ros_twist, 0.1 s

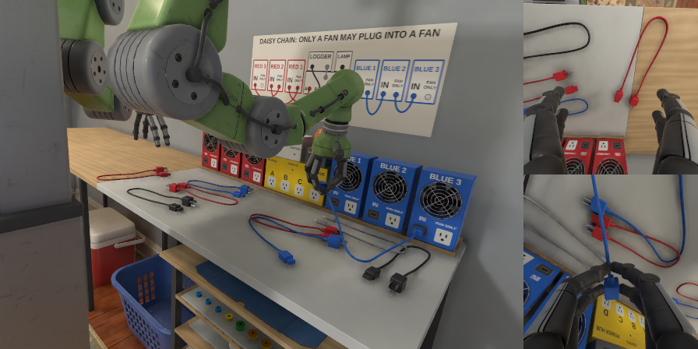R 507 -168 123, 14 12 -98, -67 74 -1, 0, tips 19 -4 146, 18 6 148, -18 18 146, -18 -16 146. L 365 455 155, 9 0 -100, 0 100 0, 126, tips 18 74 147, 18 -74 147, -18 -74 147, -18 74 147. Base. Camera -193 -529 344, 75 62 -26, 65 -75 9

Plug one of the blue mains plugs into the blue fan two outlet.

right_twist: {linear: {x: 0.025, y: -0.223, z: -0.015}, angular: {x: 0.02, y: -0.01, z: -0.94}}
right_gripper: {position: 0.000}
right_thumb: {thumb_x: 0.000, thumb_y: 0.000, thumb_z: 0.000}
right_index: {index_x: 0.000, index_y: 0.000, index_z: 0.000}
right_middle: {middle_x: 0.000, middle_y: 0.000, middle_z: 0.000}
right_ring: {ring_x: 0.000, ring_y: 0.000, ring_z: 0.000}
left_twist: {linear: {x: 0.000, y: 0.000, z: 0.000}, angular: {x: 0.00, y: 0.00, z: 0.00}}
left_gripper: {position: 0.126}
left_thumb: {thumb_x: 0.000, thumb_y: 0.000, thumb_z: 0.000}
left_index: {index_x: 0.000, index_y: 0.000, index_z: 0.000}
left_middle: {middle_x: 0.000, middle_y: 0.000, middle_z: 0.000}
left_ring: {ring_x: 0.000, ring_y: 0.000, ring_z: 0.000}
cmd_vel: {linear: {x: 0.000, y: 0.000}, angular: {z: 0.00}}
